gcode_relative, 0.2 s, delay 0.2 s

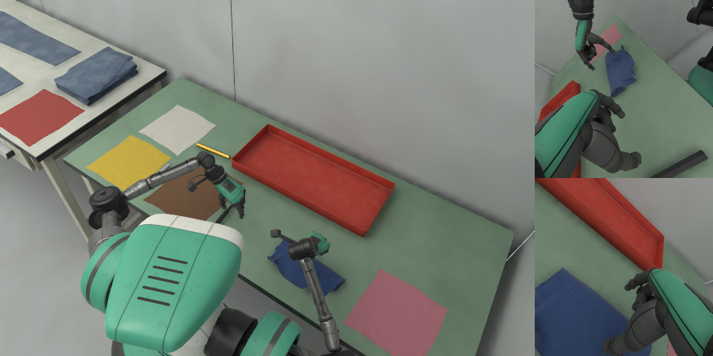R 494 -123 79, 3 -2 -100, 100 -6 3, 59, tips 15 -3 124, 15 97 126, 6 43 74, -10 40 66, -21 39 60. L 495 188 104, 3 -2 -100, 6 100 -1, 39, tips 15 -10 125, 15 -84 126, 6 -43 75, -10 -41 66, -22 -39 59. Base. Camera -202 -317 1274, 58 31 -76, 49 -87 3

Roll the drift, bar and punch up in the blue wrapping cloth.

T1 G91 G1 X0.5 Y1.1 Z-0.6 A0.5 B0.4 C-1.5 S58.4
T2 G91 G1 X0.5 Y2.3 Z-0.4 A0.1 B0.3 C0.0 S39.1
